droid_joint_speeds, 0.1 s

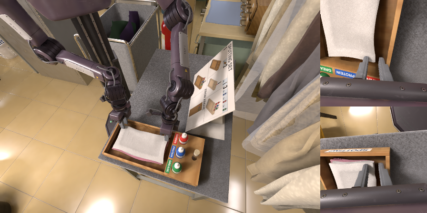R joints -3 -5 -44 76 53 -67 127, 371 -33 42, 17 -15 -97, -70 67 -22, 22. L joints 39 23 -63 55 -48 -29 -39, 531 133 43, 16 -15 -97, -71 67 -22, 22. Torso joints 945. Base. Camera 776 17 701, -53 20 -83, 44 90 -6

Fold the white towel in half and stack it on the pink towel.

[0.10, 0.18, -0.43, 0.37, 0.61, -0.42, -0.24, 0.80, -0.03, 0.31, 0.14, 0.62, -0.33, -0.20, 0.31, 0.80, 0.001, 0.000, 0.000, 0.00]
